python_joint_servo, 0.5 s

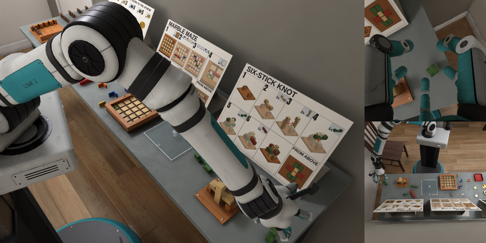R joints 44 50 91 65 31 58, 630 -387 150, 59 7 -80, -73 -36 -58, 71, tips 0 -44 146, 41 -14 146, 26 35 146, -26 35 146, -42 -13 147. Torso joints 776. Base. Camera 210 -630 862, 31 66 -69, 91 -42 0
arm.servo_j([0.766, 0.874, 1.580, 1.138, 0.535, 1.012])
arm.gripper.move(0.071)
arm.move_thumb(0.000, -0.044, 0.146)
arm.move_index(0.041, -0.014, 0.146)
arm.move_middle(0.026, 0.035, 0.146)
arm.move_ring(-0.026, 0.035, 0.146)
arm.move_little(-0.042, -0.013, 0.147)
torso.move(0.776)
base.move(0.000, 0.000, 0.000)

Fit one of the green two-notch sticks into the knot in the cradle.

arm.servo_j([0.856, 1.081, 1.350, 1.113, 0.899, 0.951])
arm.gripper.move(0.072)
arm.move_thumb(0.000, -0.043, 0.147)
arm.move_index(0.042, -0.014, 0.146)
arm.move_ring(-0.025, 0.035, 0.147)
arm.move_little(-0.041, -0.013, 0.147)
